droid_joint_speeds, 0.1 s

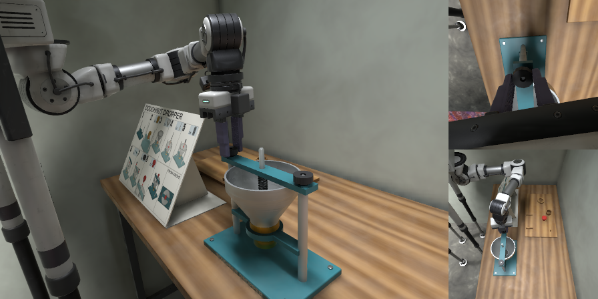R joints 6 94 80 118 81 97 151, 420 -385 220, 0 0 -100, 99 -10 0, 29. Torso joints 660. Base. Camera -11 -739 399, 72 62 -31, 63 -77 -8

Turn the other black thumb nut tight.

[0.01, 0.01, 0.00, 0.02, 0.02, 0.00, -0.01, 0.64, 0.000, 0.000, 0.000, 0.00]
